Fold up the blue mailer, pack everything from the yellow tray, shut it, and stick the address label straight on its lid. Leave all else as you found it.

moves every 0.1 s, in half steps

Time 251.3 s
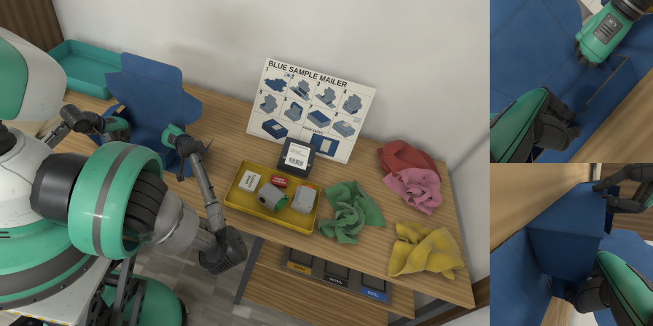C548 R467703451521563575404499528000t513540624i519553625m504552625r487551621l472551610e510673332 L422697432504600506446508416000t517462624i521449626m503453623r487453622l472451609e350685357

hold
R503522502
hold
hold
R503520502504500493500t507520492i501488495l501498499
R503522502512500486500
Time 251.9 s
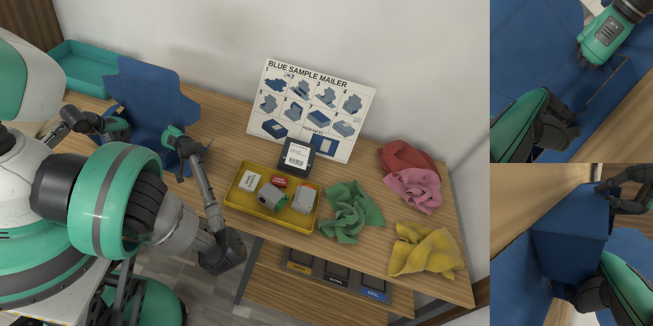C548 R467704450522561576404500528000t513540624i520553625m504552625r487551621l472551610e510673331 L422697432504600506446508416000t517462624i521449626m503453623r487453622l472451609e350685357

R503522499516500484500
R503522499515500486500
R503522502
Rt503521491i499489496
hold
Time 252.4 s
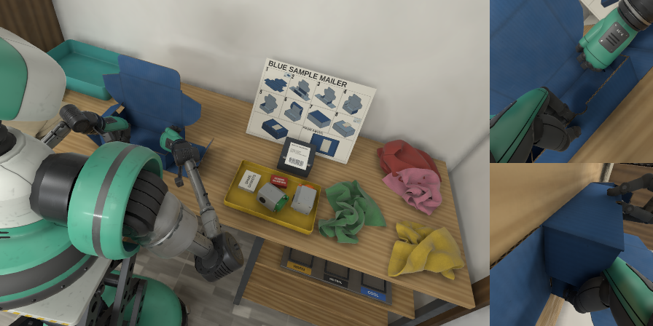C548 R467703450527551582404506528000t515540624i521553625m504552625r488550621l473549609e508674329 L422697432504600506446508416000t517461624i521449626m503453623r487453622l472451609e350685357

hold
L502510501
L502504501t502473487i498519491m502505497
L503504502t500491497i499507498m501502499
Lt500501500i500501500m500500499r500499500
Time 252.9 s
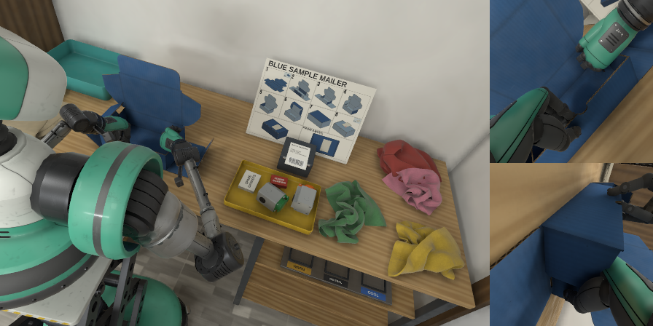C548 R467703450527552581404506528000t514540624i522553625m504552625r488550621l473549609e508674329 L422697432504600506446507416000t517462624i521448626m503452624r487453622l472451609e350685357

Lt500501500i500499500m499499500r500498500l500498500
Lt500501500i500497501m499498500r500497500l500497500
Lt500501500i500497500m499498500r500497500l500496500
Lt500505499i500492500m499493500r500493500l500493500
R504524500504500498500 Lt499508500i500490498m500491501r500489500l500490500
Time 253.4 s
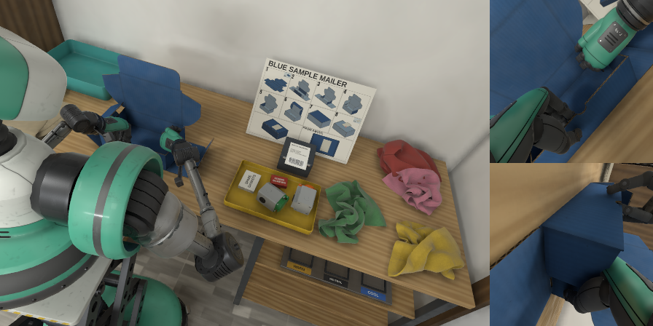C548 R467703450527552581404506528000t514540624i522553625m504552625r488550621l473549609e508674329 L422697432504600506446507416007t517467624i521443627m501447623r487447621l472445609e350685357

Lt499505500i500488499m501491501l500490500
Lt499501500i500496499m501494501r500493500l500493500
L501494503t499501501i500498500m502494501r500494500l500494500
L501456503t499503501i500497500m501493501r500492500l500493500e490490538
L501416503500502500500t500502500i500498500m501495500r500495500l500495500e493484561
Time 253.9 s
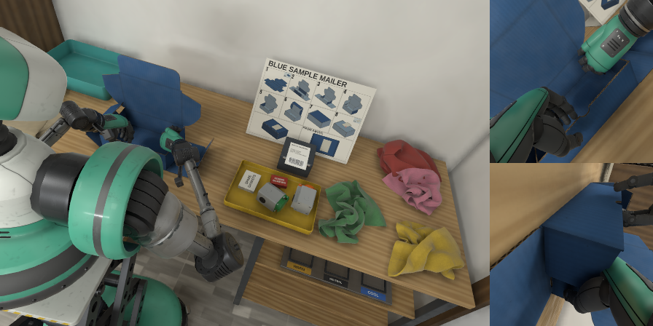C548 R467703450527552581404506528000t514540624i522553625m504552625r488551621l473549609e508675329 L422692432504600506446507416023t515472625i521434625m503435625r487434621l472432609e349684359

L493402508503510499500t500507500i500493500m500492500r500492500l500492500
L487412515506518497500t500502500i500499500m500498500r500499500l500498500
L478438522512526495500t500506500i500495500m500495500r500495500l500495500
L472464528513532494500t500502500i500498500m500498500r500498500l500498500
L470484529513534494500t500506500i500494500m500494500r500494500l500494500
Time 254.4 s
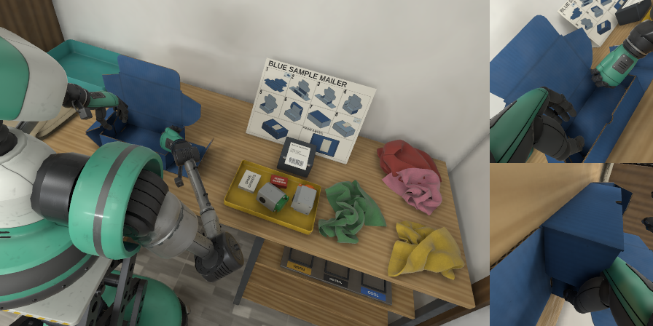C548 R467703450527552581404506528000t514540624i522553625m504552625r488551621l473549609e508675329 L417675436509599513431516430035t515478624i521428625m504428625r487427622l472425609e345680370

L470492529516534493500t500502500i500498500m500498500r500498500l500498500
L470494529516534493500t500505500i500496500m500496500r500496500l500496500
L470494529516536493500t500502500i500498500m500498500r500498500l501499500
L469494530516536493500t500504500i500496500m500496500r500496500l501496500
L469496530516534493500t500502500i500498500m500498500r500498500l500498500
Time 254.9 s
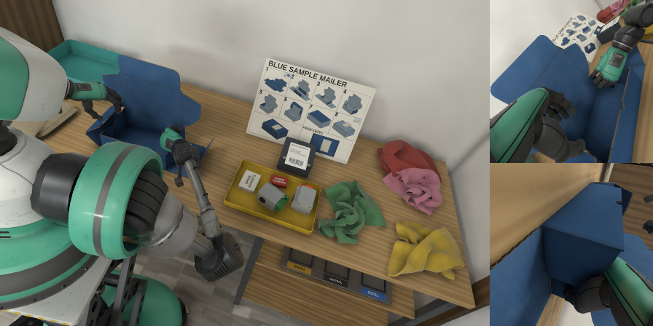C548 R467703450527552581404506528000t514540624i522553625m504552625r488550621l473549609e508675329 L409673443521595522414528457046t515483624i521423626m504422625r487422622l473420609e334677370

L469494530514534492500t500503500i500497500m500497500r500497500l500497500
L470494529514534492500
L469494530515534490500t500503500i500497500m501497500r500497500l500497500
L468498532515534490500
L465500533515534490500t500503500i500498500m500498500r500498500l500498500
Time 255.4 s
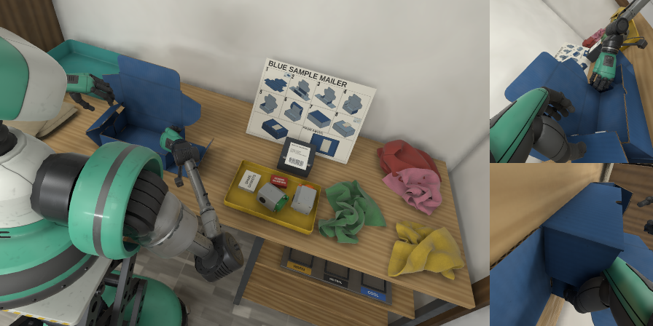C548 R467703450527552581404506528000t514540624i522553625m504552625r488550621l473549609e508675329 L402671450535590526409539488053t515487624i521419626m504419625r487419622l472416609e328673372

L463506536514534487500i500498500m500498500r500498500l500498500
L457512540513532482500
L453522542508530477500
L446534545504524472500
L444542549500520468500
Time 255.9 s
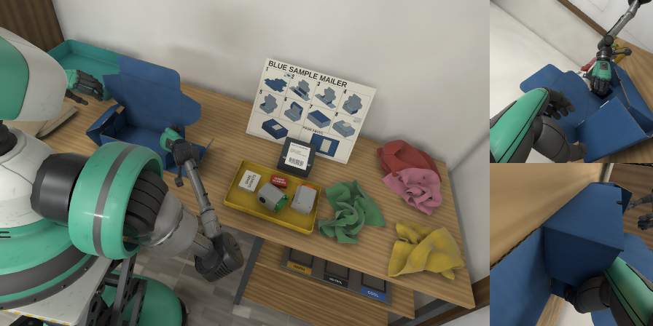C548 R467703450527552581404506528000t514540624i522553625m504552625r488550621l473549609e508675329 L390675460558579521419556514056t515488624i521418626m504417625r487417622l472415609e330671378

L443550548497518466500
L447548544496514467500
L468534528498508480500
L489514512
hold
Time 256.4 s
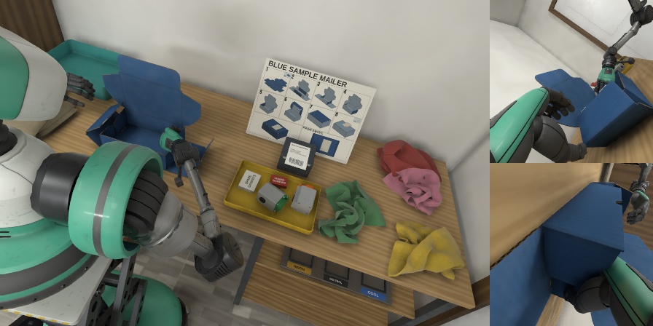C548 R467703450527552581404506528000t514540624i522553625m504552625r488550621l473549609e508675328 L382682466574566514433571520056t515488624i521418626m504417625r487417622l472415609e335667386

hold
hold
hold
hold
L504518505t500497500i500502500m500502500r500502500l500502500
L505532503t500495500i500508500m500508500r500508500l500507500
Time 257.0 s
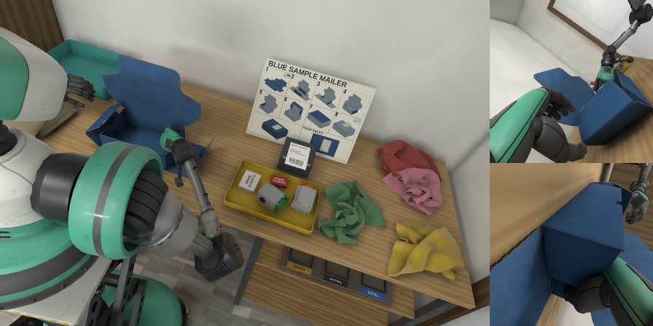C548 R467703450527552581404506528000t514540624i522553625m504552625r488550621l473549609e508675329 L382684466573567514432571520054t515487624i521419626m504418625r487418622l472416609e335667386

L505528503t500495500i500510500m500510500r500510500l500510500
Lt500496500i500505500m500505500r500505500l500504500
Lt500496500i500504500m500504500r500504500l500504500
L502502501t500496500i500502500
Lt500496500
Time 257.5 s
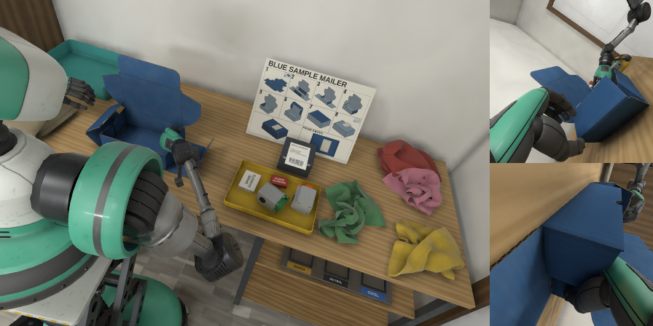C548 R467704450527552581404506528000t514540624i522553625m504552625r488550621l473549609e508675329 L382687466573567514432571520038t515480625i521428626m504428625r487428622l472425609e335667387

Lt501494499i500504499m500502500
Lt500498500i500500499m499500500
L502504504i500499500
L508514502m500499500
L514524499t500501500
L521530496
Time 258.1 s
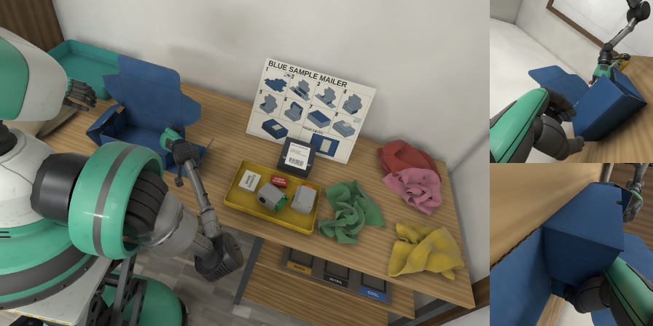C548 R467704450527552581404506528000t514540624i522553625m504552625r488550621l473549609e508675328 L383689466573567514432571520035t515478624i521428625m504428625r487428622l472426609e336667386

L525530496
L531526495
L536522493
L540516491503496495500
L540510491506492490500
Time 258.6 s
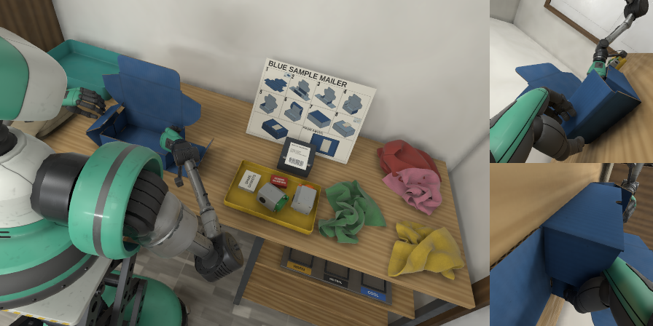C548 R467704450527552581404506528000t514540624i522553625m504552625r488550621l473549609e508675328 L391695464574566515433571520036t515479624i521428625m504428625r487428622l472426609e340671384

L538496494509486492500
L540482498513484494500
L542478499515484497500
L547484499514484499500
L547490499514486503500
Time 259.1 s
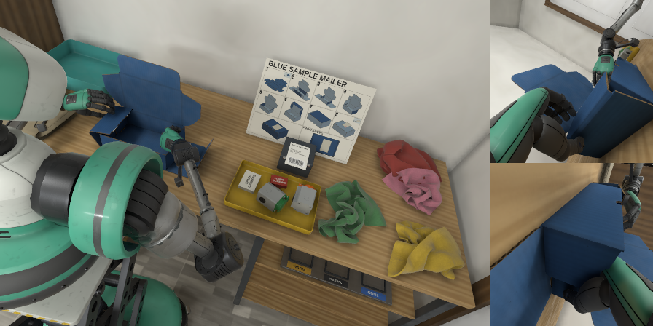C548 R467704450527552581404506528000t514540624i522553625m504552625r488550621l473549609e508675329 L400692463574560530433572519036t515479624i521428625m504428625r487428622l472426609e343678374

L545496498514488508500t500499500
L538508499516492516500
L531520499515494522500
L521522500513496526500
L512520500509498528500t500498500
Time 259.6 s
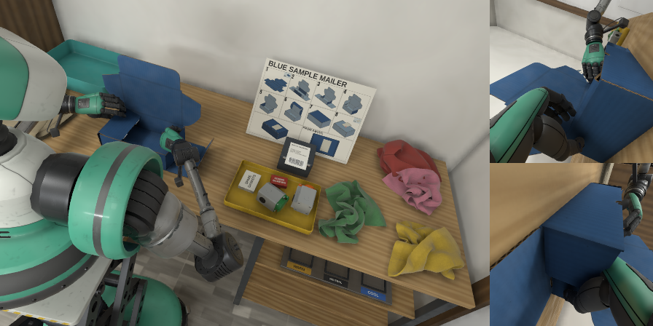C548 R467704450527552581404506528000t514540624i522553625m504552625r488550621l473549609e508675329 L409694463561565545422558523036t514479624i521428625m504428625r487428622l472426609e344680370

L509518501510498531500t501498500
L509520501512498532500
L510522499512500532500
L507526500512500532500
L507530500510500531500
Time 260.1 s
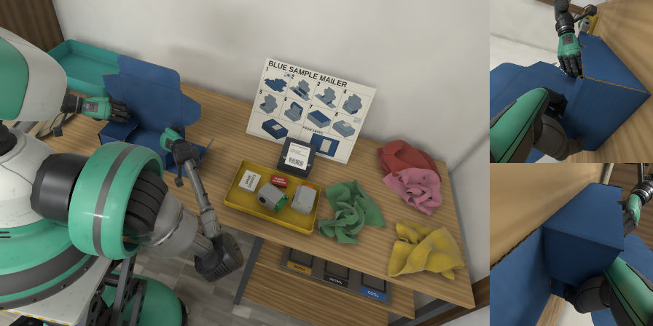C548 R467703450527552581404506528000t514540624i522553625m504552625r488550621l473549609e508675329 L410699462542575552409532527035t515478624i521428625m504428625r487428622l472426609e341679370

L507532500510498527500t501499500
L506522501507500516500i500501500
L503510502503500506500
L501502503
hold
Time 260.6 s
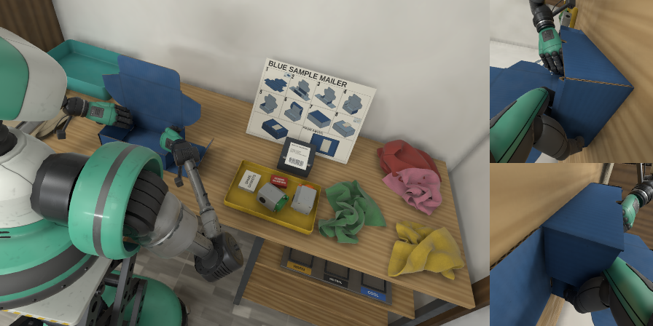C548 R467703450527552581404506528000t514540624i522553625m504552625r488550621l473549609e508675329 L410703462532576556406519528035t515478624i521427625m504428625r487428622l472426609e340679370

Lt501500500i500502500
L500502504499500502500i500501500m500505500r500505500l500504500
L499504506501500503500t500499500
L498506508501500505500m500509500r500509500l500509500
L494508506t500493499i500504500m500501500r500503500l500504500
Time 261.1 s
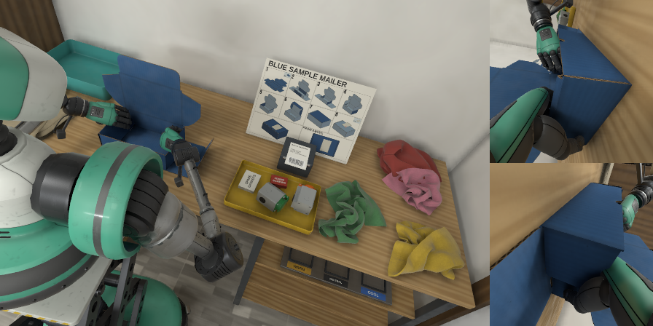C548 R467703450527552581404506528000t514540624i522553625m504552625r488550621l473549609e508675328 L410703463530577557405517528031t515477624i521428625m504434626r487435622l472433609e340679371

L493508505500500504500t501483496i500509498m500502498
L493508505501500505500t502472491i500515496m500505497
Lt503473489i500515495m500507497
Li499512496
Lt504478489i499510496m500504498
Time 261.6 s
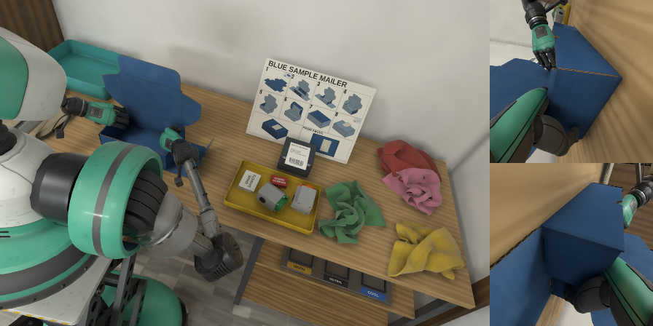C548 R467704450527552581404506528000t514540624i522553625m504552625r488550621l473549609e508675328 L408705464528577557405514527008t515462621i521439623m504438623r487435622l472433609e339678371

Lt504479490
Lt504475488i500514495m501509498r500505500l500505500
hold
Lt505474488m500509498r500505500l500505500
Lt505473487i499513496m500508497r501506498l501504499
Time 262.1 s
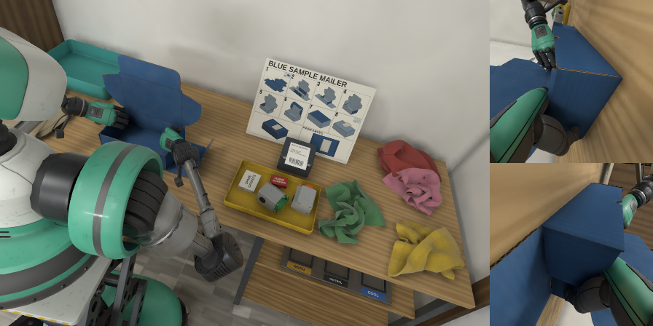C548 R467704450527552581404506528000t514540624i522553625m504552625r488550621l473549609e508675328 L408705464527577558405513527005t515461621i521442623m504441624r487439622l472437610e339678371

Lt505472487m500508497r501506498
hold
Ll500502500
Lt505471486
L506506501500500500500
L503514502501500503500l501503499
L504518500t506472486
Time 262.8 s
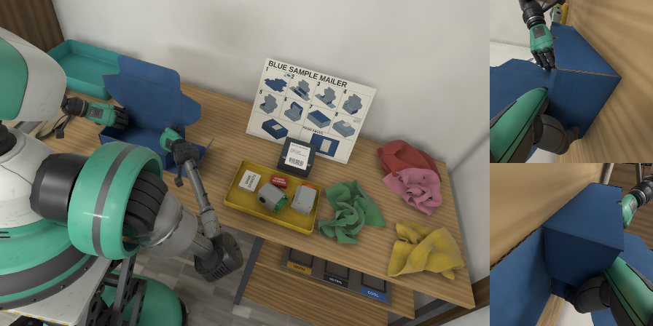C548 R467703450527552581404506528000t514540624i522553625m504552625r488550621l473549609e508675329 L407705464526577558405511528004t515461622i521443624m504441624r487440622l472438609e339678371

L504524500m500508496
L504526500
L506530501499500502500t505472485i499513494m501507497r501505498
hold
hold
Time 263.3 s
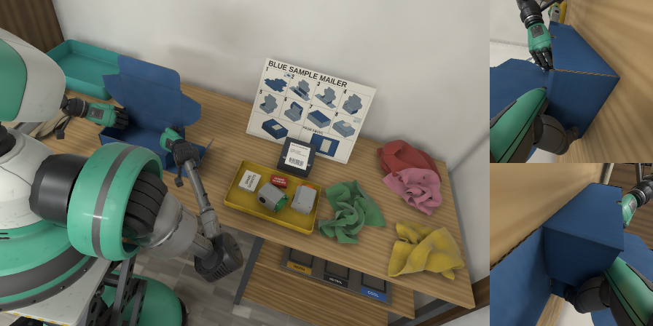C548 R467703450527552581404506528000t514540624i522553625m504552625r488551621l473549609e508675329 L408705463525577559404511527003t514461621i520443623m505441623r488440622l472438609e339678371

R502518504491500504500 L506528501497502501500t505475488i500511496m500506498l501502500
R502514504478500510500t503518493i499491496m501495498r500498499 Lt504481492i501508497m500504499r500503499
R503508506470500515500t503517494 Lt504485494i501506498m500503499
R503506506468500516500t503516494i499492496m500496498r500499500e506490533 Lt504487495i500504498
R503502506465500517500t504516494i499492497 L503530502t503489497i500503499m500502500r500502499
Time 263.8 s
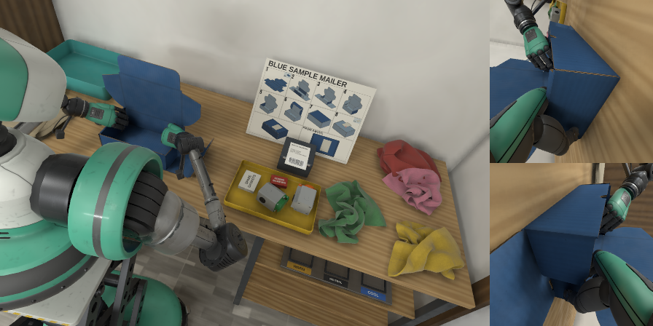C548 R467703450521569569404502527000t513540624i521554625m504552625r487551621l473550609e510673334 L408705463525577558404511528004t513461621i521443623m505441624r487440621l472438609e339678371

R503500506466500515500t504515494i499493497 L503532502t503490497
R503500506475500511500t504515495r501498499 L503534502501500503500t503491498i500502500m500501500
Rt504514495m501496498 L503534502t503491497
L503534502502502504500t504492498i500501500r500501500
L503534502
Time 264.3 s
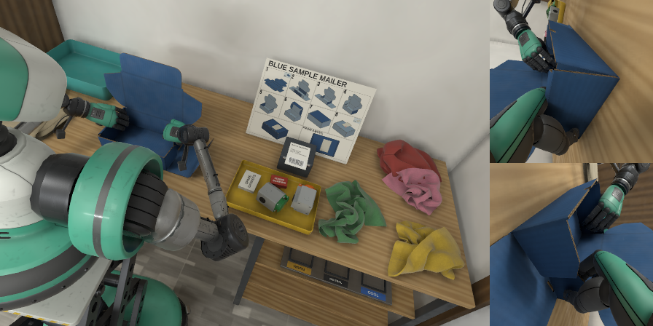C548 R467703451517579560404500527000t514540624i521554625m504552625r488551622l473550609e511671340 L408706463524578557404509527006t513463622i521443624m504441624r487440621l472439609e339678372

Rl500499500 L503534502503502502500
Rm500497499 L503536502503500502500t503492498
hold
L503534502503502502500
hold
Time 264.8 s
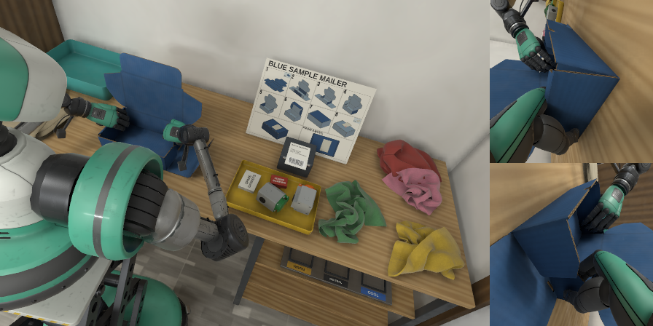C548 R467703451517579560404500527000t514540624i521554625m504552625r488551622l472550609e511671340 L408706463522579557404507527006t513463623i521443624m504442624r487441621l472440609e339678372

hold
L502534501t503492498
L502536501506502501500t503493498i500500499
L502538501
L502540501505502503500t503491498i500502500m500502500
Ll500501500
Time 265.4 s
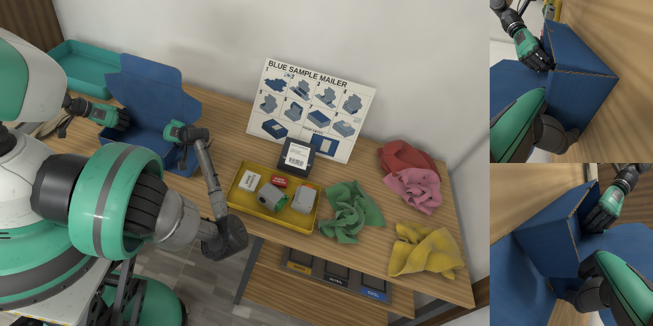C548 R467703450517579560404500527000t514540624i521554625m504552625r488551622l472550609e511671340 L408707463521579557404505527006t513463623i521443624m504442624r487441621l472440609e339677372

Ri500494498
hold
hold
Lt503494498
Lt501498500i500501500m500501500
Lt500501500i500499500m500499500r500499500l500499500
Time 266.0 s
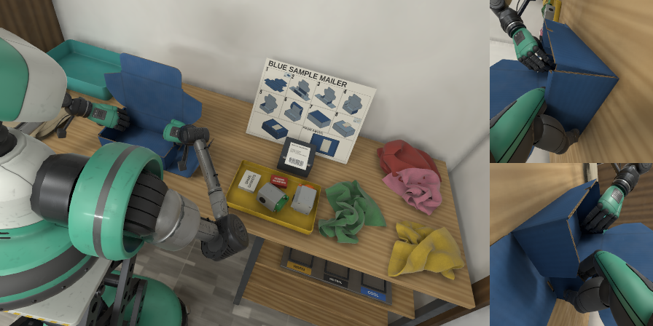C548 R467703450517579560404500527000t514540624i522554625m504552625r488551622l472550609e511671340 L408707463520580557404505527006t513464623i521443624m504442625r487441621l472441609e339677373

L501534503t500501500i500498500m500498500r500498500l500498500
L501526503t500501500i500497500m500497500r500497500l500497500
L501502503t500501500i500497500m500497500r500497500l500497500
L499478502t501505500i500494500m500493500r500494500l500493500
L501474503t502508500i500493501m500492500r500493500l500491500
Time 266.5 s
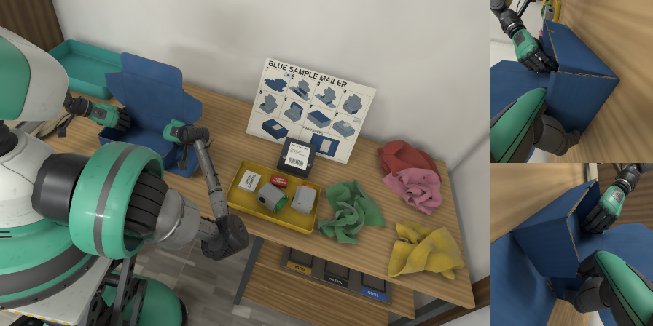C548 R467703451517579559404500527000t514540624i522554625m504552625r488551621l472550609e511671340 L408706463520580557404505528015t512468624i521437624m504437625r487437621l472436609e339677373

Li500493501
R501508498 Lt502504501i500495501m500497501
Rt505514495m500496498r500499499l501499499
Lr500499500
hold
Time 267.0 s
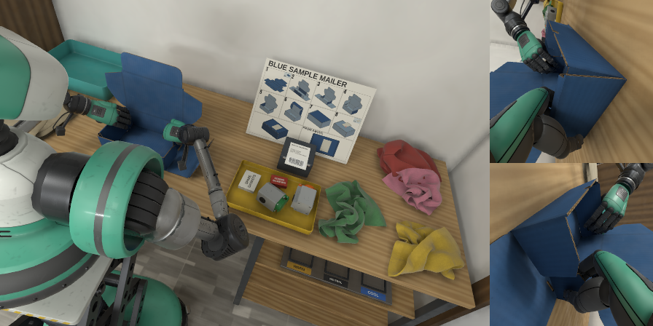C548 R467703451517579559404500527000t514540624i522554625m504552625r488551621l473550609e511671340 L408703463521578559404505528030t515475625i521429626m504431625r487431621l472429609e338677372

L500502500498500499500t500495500i500501500m500504500r500503500l500504500
L498506499491502495500t500494500m500505500r500504500l500505500
L498508499484504491500t500494500i500502500m500501500r500507500l500505500
L498508499484504491500t500495500r500504500l501506500
L498506499490502494500t500499499i500502499m500502499r500503500l501503500
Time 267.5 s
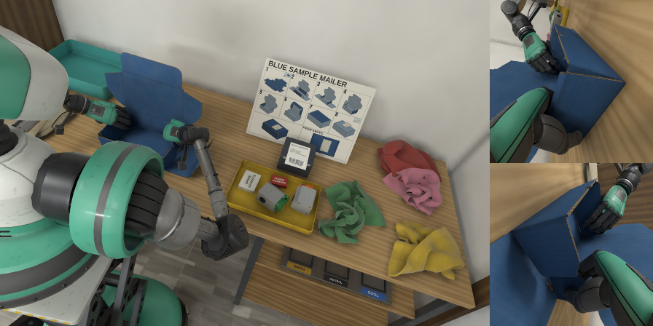C548 R467703451517579559404500527000t514540624i522554625m504552625r488551621l473550609e511671340 L408704463525581553405511529022t515469625i521430626m504433626r487436621l472434609e339677374

L498504499495500497500t501489496i499508498m500506498r501501500l500502500
Lt503475490i499515496m500510497r501503499
Lt505465483i499520494m500512496r501506498
Rr500500501l499500500 Lt504469484i500514495r500506498l501503499
Lt504472486i500511496m500508497l501505499
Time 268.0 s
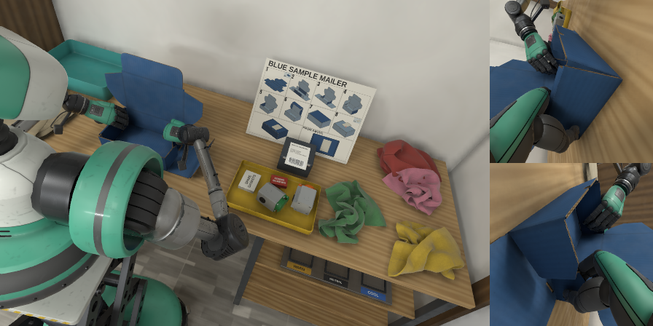C548 R467703451517579559404500528000t515540624i522555626m504552625r488551622l473549609e511671340 L408705463527582550405513529004t515459622i521441623m504440624r488438621l473437609e339677374

Rm500497499r500499500l500501500 L504500500r500505498
L504508500500500500500l500504499
L504514500502500501500t504472485l500504499
L504522500
L504528500499498502500i499511496
L504532500t505471484i499513495r501503500l501502500
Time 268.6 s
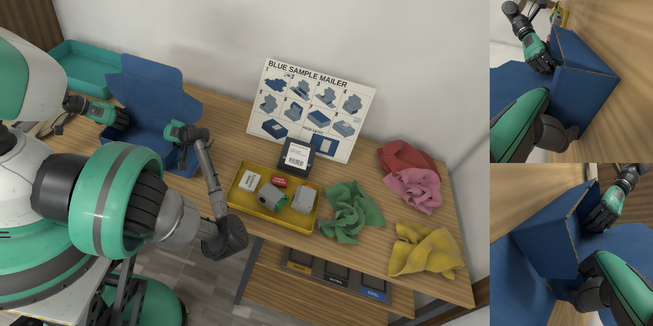C548 R468703451517579559404500528000t515540624i522555626m504552625r488551622l473550609e511671340 L408706463526581552405512529003t514459622i521441623m504440624r487439620l472437609e339677374

L503534502498498503500
L503534502498500503500
hold
hold
L503538502498500503500t505474487i500511496r500504499
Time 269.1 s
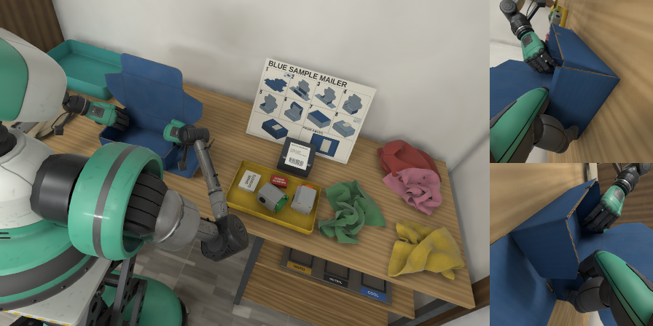C548 R468703450517579559404500528000t515540624i522554626m504552625r488551622l473550609e511671340 L408706463525582552405511529003t514459622i520441623m504440624r488439621l472437609e339676374

L504540500500500504500t504480491i500508497m501505498r500503499
L505540503t504483493i500506498m501504499
L505542503503500502500t504486495i500504499r500502499
L504540505508500502500t504488496i500503499m500503499
L503536506511500501500t504489496r500501500
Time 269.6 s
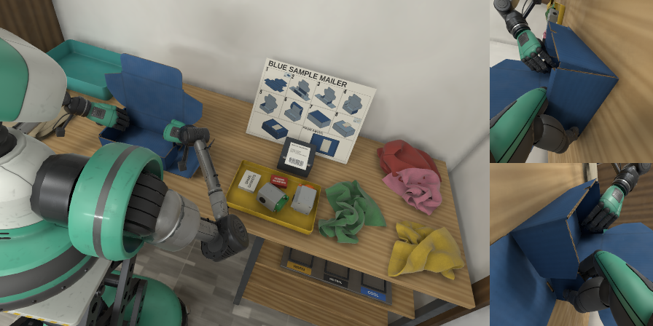C548 R468703450517579559404500528000t515540624i522554626m504552625r487551622l473550609e511671340 L408706463523581554404508528005t513461622i520441623m504441624r488439621l472438609e339677373

Rt503513495m501496498 L504534509513500498500i500502500m500502500
L503534511515500497500t503490497i500501500m500501500
L503534511517502498500
L504534509518502501500t501491497
L504534509514502499500
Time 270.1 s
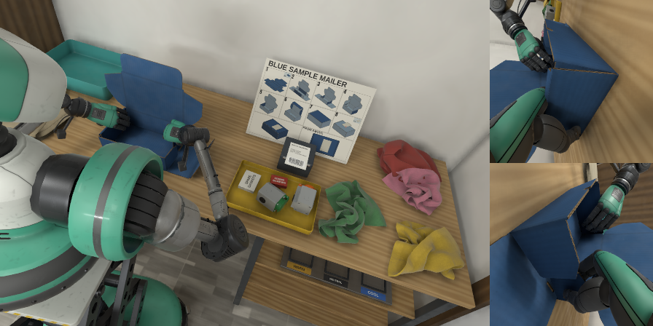C548 R468703450517579559404500528000t514540624i522554626m504552625r487551622l473550609e511671340 L408706464522577560404506528006t517461622i520441624m504440625r488439621l473438609e339677372

hold
hold
L503538502504502500500t499492497i500501499
L505540496499502502500t499492498
L505542496496502502500t500493498i501500500m500501499
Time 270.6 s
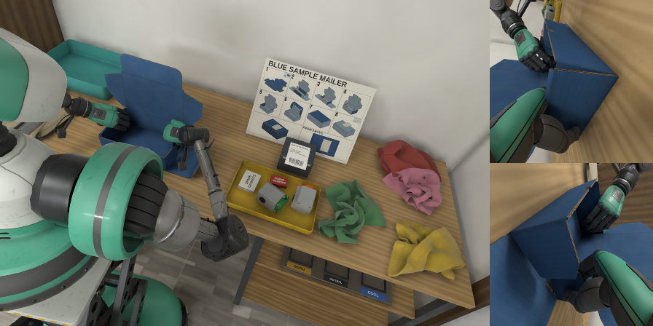C548 R468703450517579559404500528000t515540624i522555626m504552625r488551621l473550609e511671340 L408706463521579557404506528006t514462623i520441623m504440624r488439621l473439609e339677372

L503542495495502501500t501493498
L503542495496502502500
L504542498499502502500t503493498
hold
hold
hold
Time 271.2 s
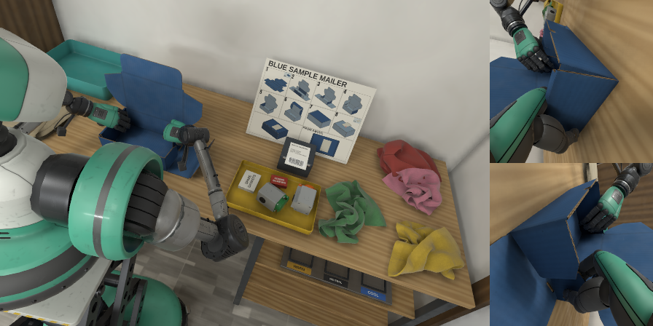C548 R468703450517579559404500528000t515540624i522555626m504552625r488550621l473550609e511671340 L408708462520583552404506527007t512463623i521441624m504440624r488440621l473439609e339676374

L503540502507502500500t504491497
L504540505510502499500
L504540505511502497500
L503540506511502497500
hold
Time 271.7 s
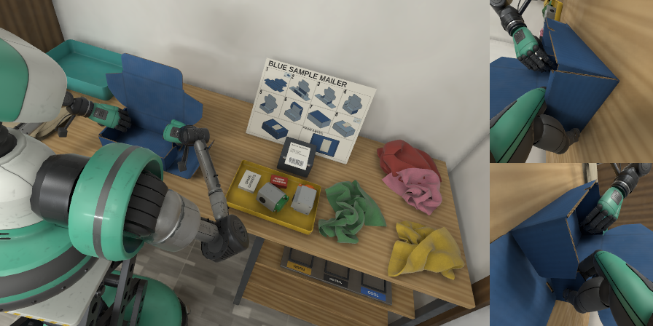C548 R468703450517579559404500528000t515540624i522555626m504552625r488550621l473550609e511671340 L409707463520582554404506527008t514463623i521441624m504440624r488440621l473439609e340677374

hold
hold
L500536500t503488496i499501500m500501500r500501500
L501532498
L501526498510504499500t502494498i500499500m500499500r500499500l499498500
L500516500511504497500t502504500i500494501m500495501r500495500l499494500
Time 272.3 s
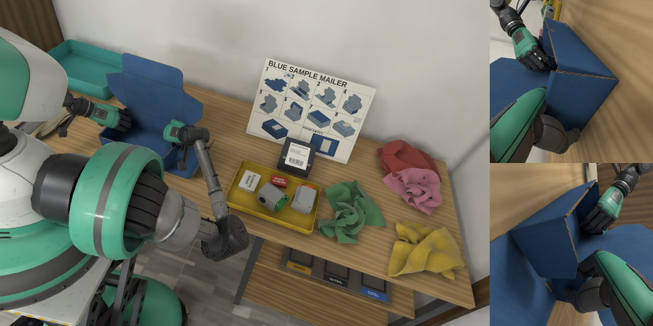C548 R467703450517579559404500528000t515540624i522555626m504552625r488550621l473550609e511671340 L409707463520581555404505527008t514463623i521440624m504440624r488439621l472438609e339677374

L502494501512502495500t501510501i501492501m500492501r500492500l500491500
L502476501512502495500t501511501i500493501
Rt501512496i499492497 L502474501t500508501
hold
Lt500501500
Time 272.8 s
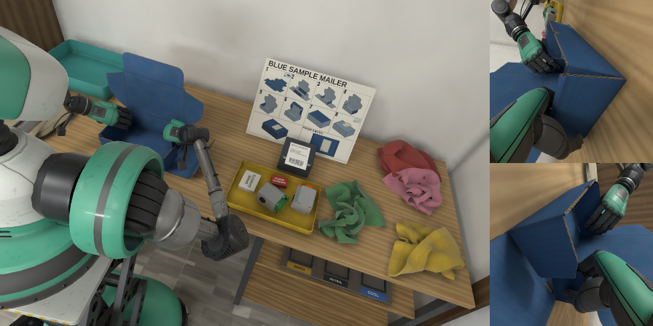C548 R467703450517579559404500528000t515540624i522555626m504552625r488550621l473550609e511671339 L409703463522578559404505529028t515475624i521431625m504432625r488432621l473430609e338677373

L499502502503500499500i500501500
Li500502500
hold
L500502500497500498500t500496500i500499500m500505500r500504500l500505500
L498506499490502494500i500499500
